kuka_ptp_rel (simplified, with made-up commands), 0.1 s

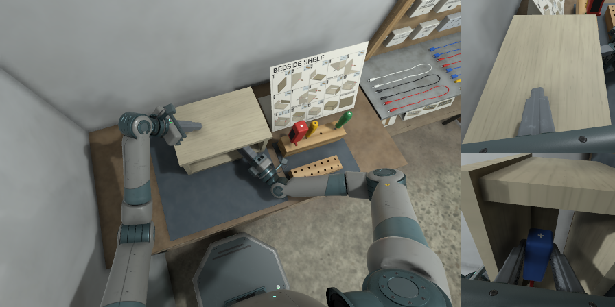R joints 34 45 -90 100 97 55 -136, 611 -152 962, 90 42 11, 8 8 -99, 41. L joints 38 3 -19 91 49 -95 140, 676 -25 1043, 18 -64 -74, -97 -26 -1, 0. Torso joints 872. Base. Camera 266 -16 1810, 33 -11 -94, -31 -95 0

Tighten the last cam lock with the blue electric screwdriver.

R: PTP_REL {A1 0.44, A2 -0.76, A3 0.35, A4 -1.07, A5 -0.23, A6 -0.35, A7 0.13}
R: GRIP(31.5)
L: GRIP(0.2)
